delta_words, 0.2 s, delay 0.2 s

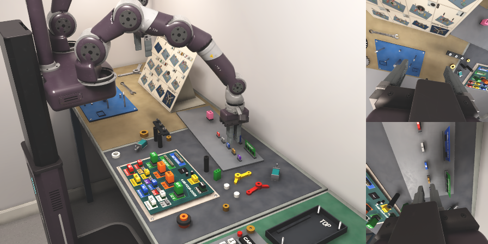R 164 768 1259, -1 100 0, 93 1 36, 18. L -194 558 1689, 0 100 0, 51 0 -86, 94. Base. Camera 846, -1 48 88, 100 3 0

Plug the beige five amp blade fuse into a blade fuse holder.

R right 4 down 13 away 6 tipaway 0 L near 1 tipaway 0 B500500500
